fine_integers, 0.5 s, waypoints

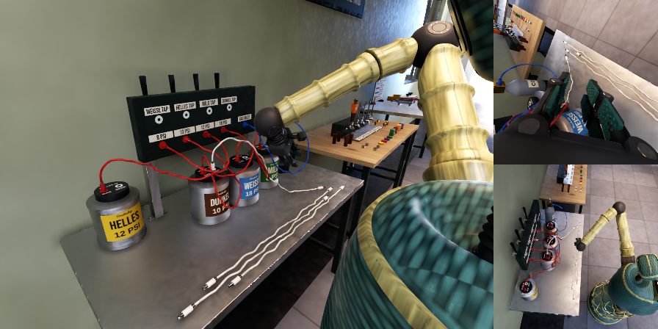R 590 -350 312, 13 -70 -71, -28 66 -70, 32. Base. Camera 81 315 638, 69 -61 -39, -66 -75 0
59023,-35009,31216,-4897,28513,-12024,3238,0,0,0

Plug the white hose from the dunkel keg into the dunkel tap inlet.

59231,-51061,21960,-11248,28529,-15903,3239,-2,0,-1
